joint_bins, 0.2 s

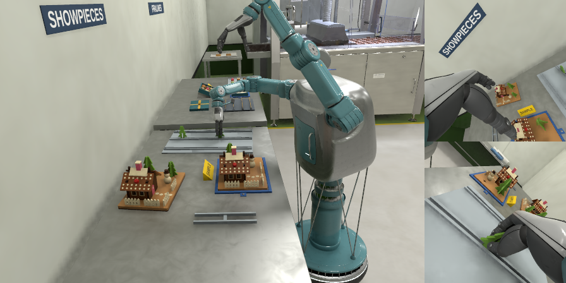R joints 98 69 -85 100 114 -63 -47, 506 -291 48, 0 0 -100, 32 95 0, 2, tips 15 39 124, 21 56 125, 4 56 125. L joints 159 -19 -46 7 53 -109 26, 496 9 525, 6 0 -100, -100 0 -6, 96, tips 15 12 123, 21 -106 124, 4 -106 125. Torso joints 203. Base. Camera 870 1357 711, -17 -90 -39, -98 21 -6

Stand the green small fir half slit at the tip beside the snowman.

130 128 130 129 129 125 130 0 128 128 128 128 128 128 128 128 128 128 128 128 128 128 128 128 255 128 128 128 128 128 128 128 128 128 128 128 128 128
